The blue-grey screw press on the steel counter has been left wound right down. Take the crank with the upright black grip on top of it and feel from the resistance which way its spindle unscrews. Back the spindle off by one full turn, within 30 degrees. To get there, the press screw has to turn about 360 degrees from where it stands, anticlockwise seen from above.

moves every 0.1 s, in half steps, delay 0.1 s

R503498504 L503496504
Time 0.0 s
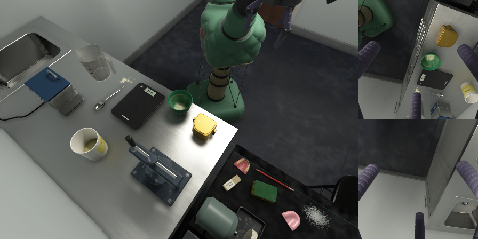C561 R456589494500600500515500401102e521542551 L559586364500600500515500401102e586534447

L503498504
Re498494499 Le499494497
Re497488501 Le500486500
Re499480502 Le500478500
Re498472504 Le500472500
R501498503e498466504 Le498464499
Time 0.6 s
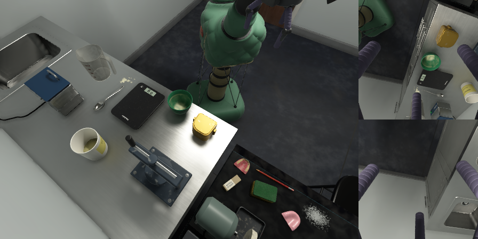C561 R456589494500600500515500401102e521539552 L559586364500600500515500401102e586531447

Re498460504 Le498458499
Re498456504 Le498454499
Re497452505 L503498504e498450499
Re496452505 Le499450497
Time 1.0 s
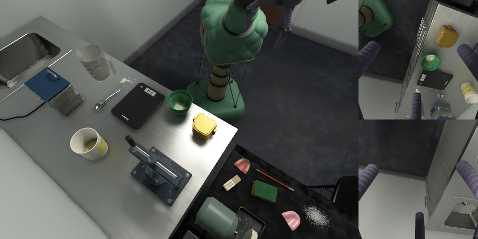C561 R456589494500600500515500401102e521532553 L559586364500600500515500401102e586524447

Re496456503 Le497452496
Re495456502 Le497454496
Re496456500 Le497454496
Re494452499 Le496450494
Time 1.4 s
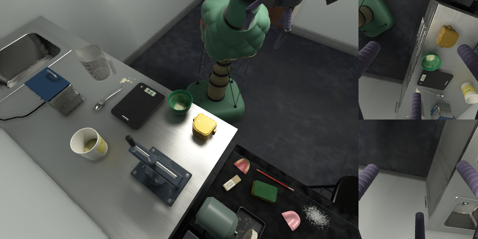C561 R456590493500600500515500401102e520524553 L559586364500600500515500401102e585516447

Re494452499 Le497448492
Re492456498 L503496504e495452491
Re494464499 Le497462492
R504496502e494474499 Le496472494
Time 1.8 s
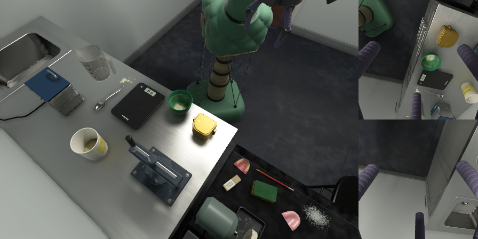C561 R456590494500600500515500401102e519517553 L559586364500600500515500401102e585508446

Re496482498 L503494504
hold
hold
hold
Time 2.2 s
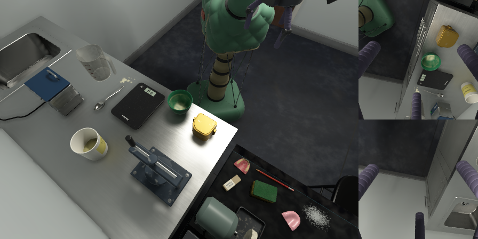C561 R456589493500600500515500401102e519515553 L559586364500600500515500401102e585505446

L501496503
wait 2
L490500493498498504500
L474504481495494506500
L442512458492486512500
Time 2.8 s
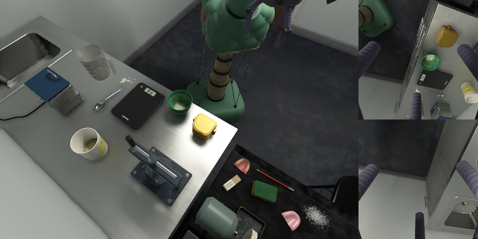C561 R457589494500600500515500401102e519515553 L558586363499600500516500401102e584505444

L415518438488480516500
L395522424485476522500
L387524418484474523500
L385524417483474525500
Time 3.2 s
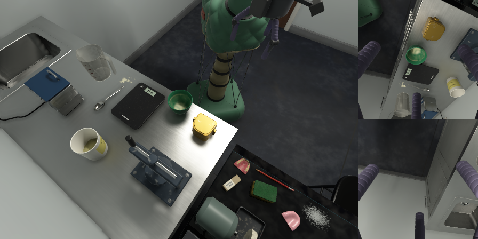C561 R456589493500600500515500401102e519515553 L545589353491599493526495404102e581508435

L386524415483472525500
L386524415481472526500
L384522414481472526500
L384522414481474526500
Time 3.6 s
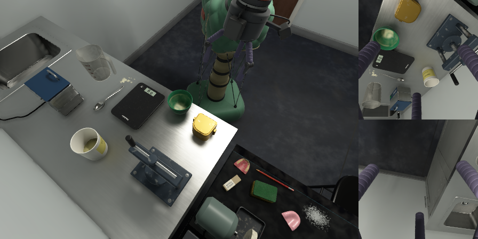C561 R457589493500600500515500401102e519514553 L526594338480596482542491410102e575514424

L384522414483474525500
L386524415483474525500
L388524416483474525500
L394522421482476522500
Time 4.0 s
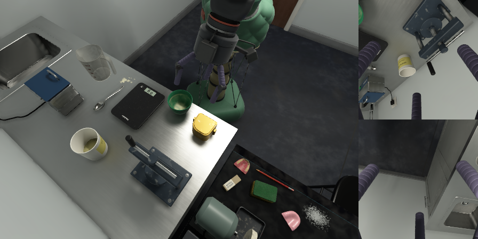C561 R456589493500600500515500401102e519514553 L506599324471591470556490418102e566521414

L407518430483478521500
L428510447487482518500
L452506465491488513500
L476500481
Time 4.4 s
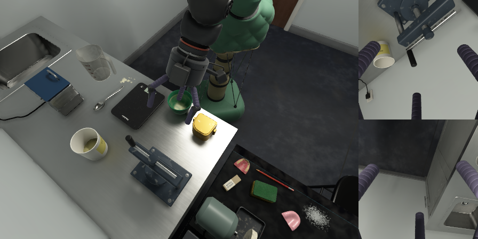C561 R456589493500600500515500401102e519514554 L491602312466585459566491426102e559528408

hold
L498494499497498501500
hold
hold
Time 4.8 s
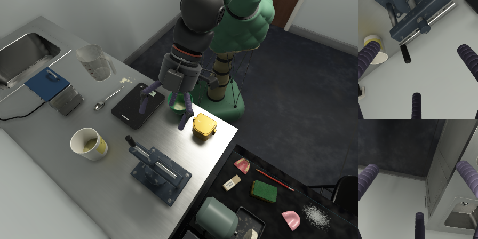C561 R457589494500600500515500401102e519514554 L489602310465583457568491427102e558529407

hold
hold
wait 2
L505492504
L506492505
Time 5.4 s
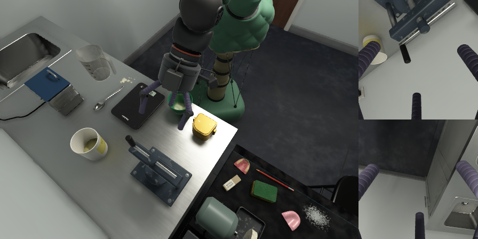C561 R456589493500600500515500401102e519514554 L489602311465583457568491428102e558529407

hold
hold
hold
hold
L487502500497494505460
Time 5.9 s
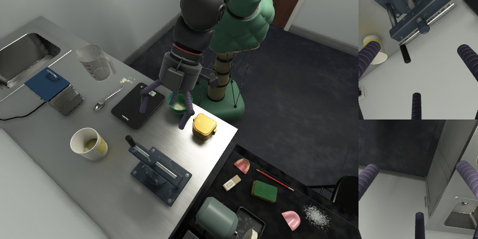C561 R456589493500600500515500401102e519514554 L490602311465583457568491428102e559528408

L468510498494488508460
L443524494489478513460
L425534490487468518500
L415544487483464521460
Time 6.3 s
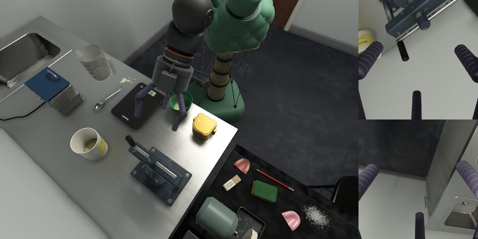C561 R457589494500600500515500401102e519514554 L482606309466579449576492436082e555531407

L411548485482462522469
L416548485482464522500
L425550485485468522500
L444546483487474518500
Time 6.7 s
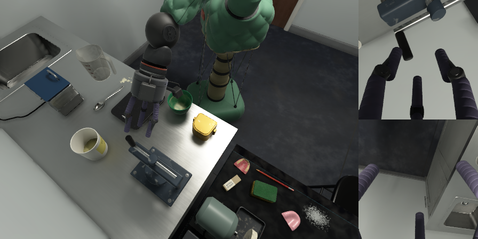C561 R456589493500600500515500401102e519514554 L468614306469570436588497453051e545541405

L461542485489482513500
L479530488
L490522493496496503460
L495512496499498502460
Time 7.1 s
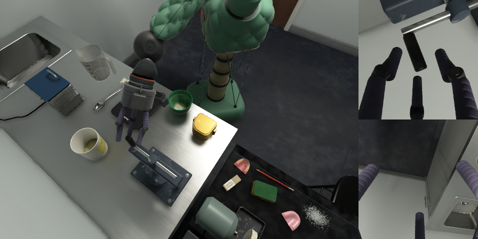C561 R456589493500600500515500401102e519514554 L462621304470566431592500460051e539549404

L498506499499500502460
L500502500
L502498501500500500460
L504496502500500500470
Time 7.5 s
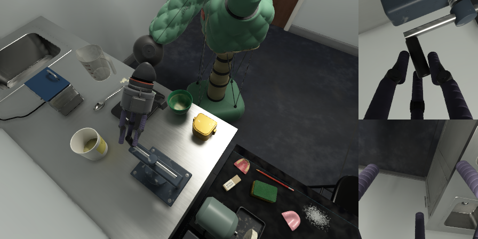C561 R456589494500600500515500401102e519514554 L462623303470566431592500460026e539551403

hold
hold
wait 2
L501494494
L497494487
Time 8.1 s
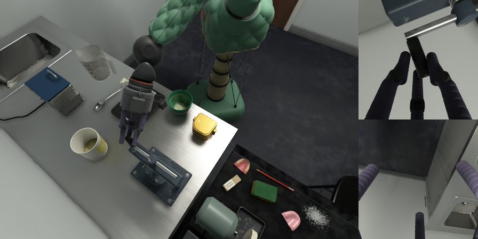C561 R456589494500600500515500401102e519514554 L462623303470566431592500461026e538551403

L492494480
L491494478
L495494482
hold
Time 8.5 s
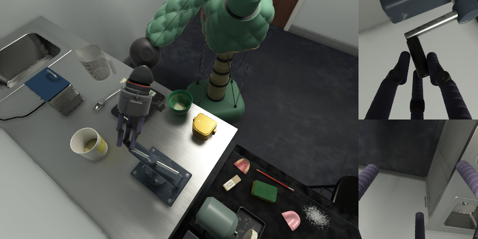C561 R456589493500600500515500401102e519514553 L460623301470566431592501461027e537553401

hold
hold
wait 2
L501494494
L500494487
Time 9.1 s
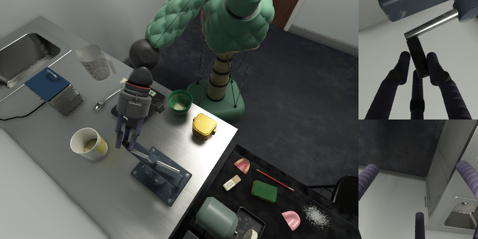C561 R456589494500600500515500401102e519514554 L460623300470566431592501461026e536553401

L495494473
L493494459
L496494445
L503494435
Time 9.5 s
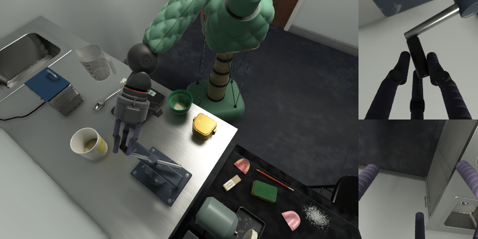C561 R456589494500600500515500401102e519514554 L458623295469566431592503461027e534557398

L512494430
L521494430
R503496504 L534494434
L543494439
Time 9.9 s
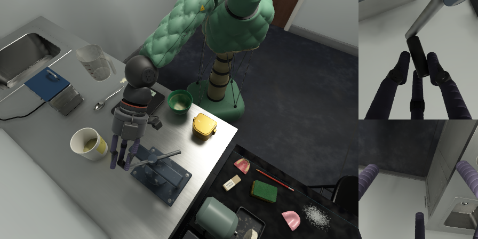C561 R456589493500600500515500401102e520514554 L460622283469566431592503461027e532566393

L551494445
L561494452
L566494461
L570496470
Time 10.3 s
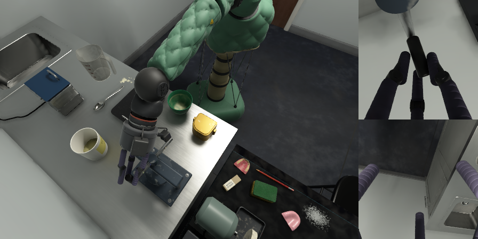C561 R456589494500600500515500401102e519514554 L468622275469566431592502461027e535570390

L572496480
L579496490
L578496500
L580496510
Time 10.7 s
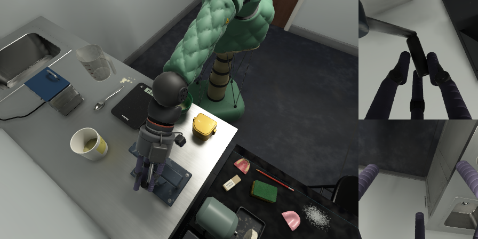C561 R456589494500600500515500401102e519514554 L477622273469566431592502461027e540566389

L578496523
L574498532
L566498543
L559498551
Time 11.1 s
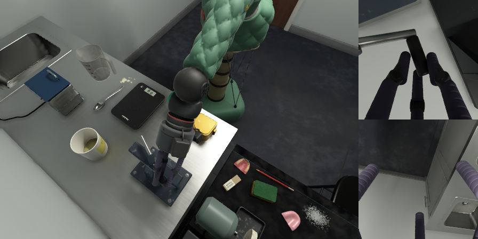C561 R456589493500600500515500401102e519514554 L488621276469565431592501460026e548556390

L551498560
L541498567
L529500572
L518500578
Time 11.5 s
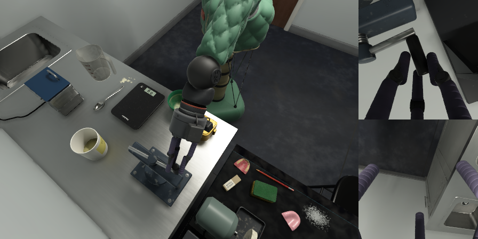C561 R456589493500600500515500401102e519514554 L496621286470565430592501461026e555545398

L506500579
L494500580
L482502578
R501498503 L470502574
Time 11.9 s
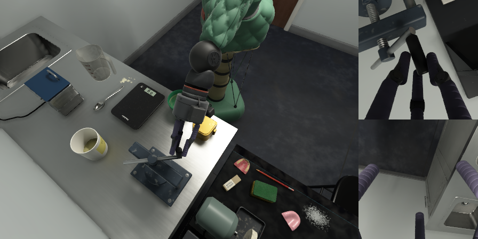C561 R457589494500600500515500401102e519514554 L497621297471565430592500462026e558542406

L458502568500502500500
L446502560
L438502550
L429502541
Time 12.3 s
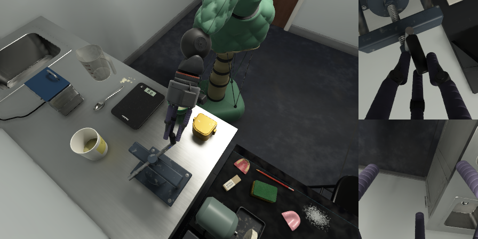C561 R457589494500600500515500401102e519515553 L490620307472566430593500462026e556543412

L424502527
L421502515
L421502501
L425502490e450522475
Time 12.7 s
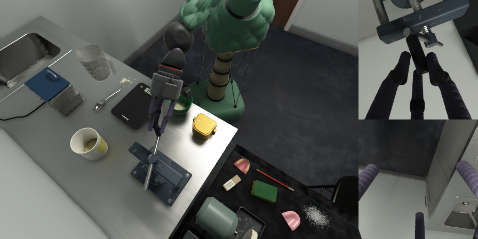C561 R456589494500600500515500401102e519515553 L480620312471566431593501462026e552544413

L428502478e448524470
L436502471e450530471
R504496502 L444502464
L454502462
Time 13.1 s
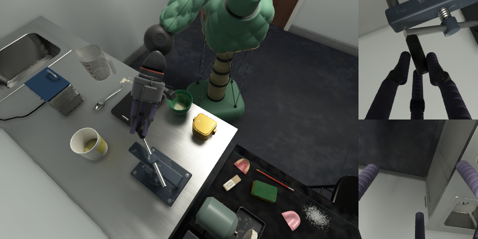C561 R456589494500600500515500401102e519514553 L466620308471566431592501462026e543549408

L469502467
R502498501 L481502475
L492502485
hold
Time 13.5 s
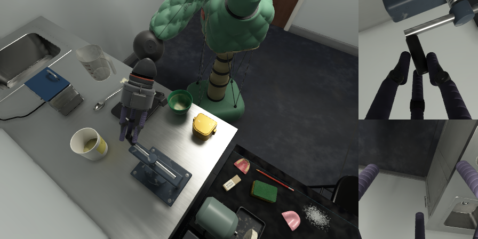C561 R456589494500600500515500401102e519514553 L462620304470565431592501461026e539552405

hold
hold
L504500497499502497525
L503496499
L503494499
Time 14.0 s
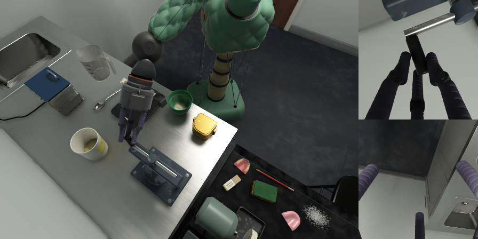C561 R456589494500600500515500401102e519514553 L462620304470565430592501461025e539552405

L504490500499502497540
L505484503501504498540
L508474511502506496540
R504496506 L518458518505512494540
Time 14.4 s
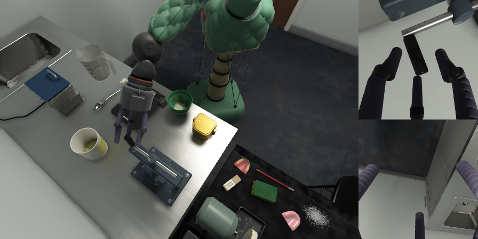C561 R456589493500600500515500401102e519514553 L462620303470566431592500460061e539552405

L534448521507518490522
L555440520511524487500
L573442516512528484500
L586444511514530480500
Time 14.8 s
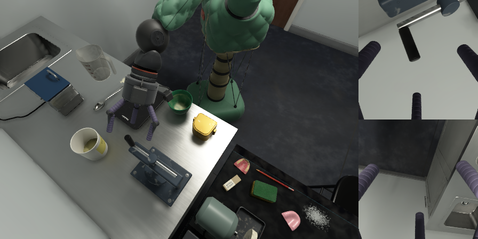C561 R456589494500600500515500401102e519514554 L466613306468570436588497453102e544543405

L592450507514532480500
L596456505514534480500
L595464502515532483500
L578472500512528486500
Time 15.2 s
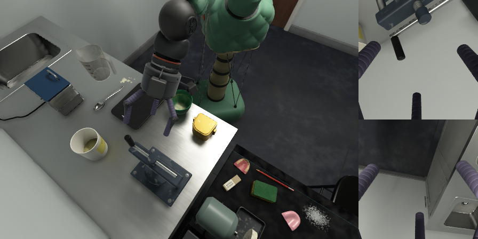C561 R456589494500600500515500401102e519514554 L483604306466579449576492436102e555533406

L557480501509520491500
L532486502505512494500
hold
hold
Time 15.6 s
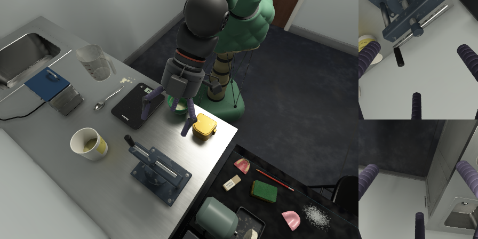C561 R456589494500600500515500401102e519514554 L492602306465583457568491428102e558531405

hold
hold
hold
hold
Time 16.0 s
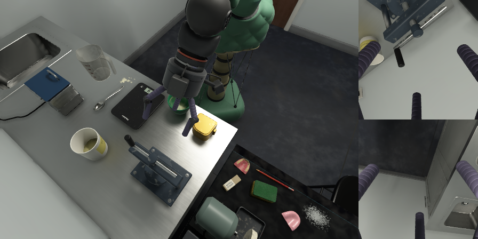C561 R456589494500600500515500401102e519514554 L492602306465583457568491427102e558531405

hold
hold
hold
L503496504
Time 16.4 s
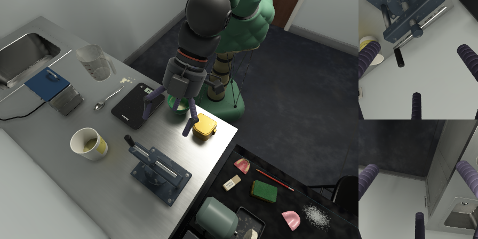C561 R456589494500600500515500401102e519514554 L492602306465583457568491427102e558531405

done
